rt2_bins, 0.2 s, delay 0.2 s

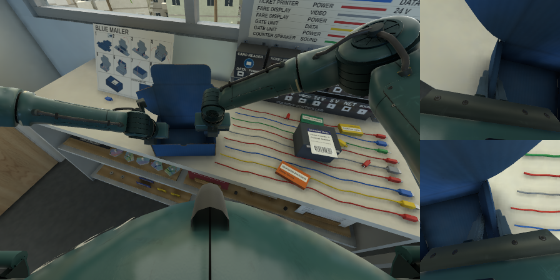R 531 -6 790, 34 2 -94, 2 -100 -1, 27. L 533 196 780, 57 3 -82, 2 -100 -2, 9. Base. Head 0 50. Camera 106 0 1257, 64 0 -76, 0 -100 0

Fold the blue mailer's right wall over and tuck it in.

0 129 125 129 128 128 128 254 128 128 128 128 127 129 255 128 128 128 128 128
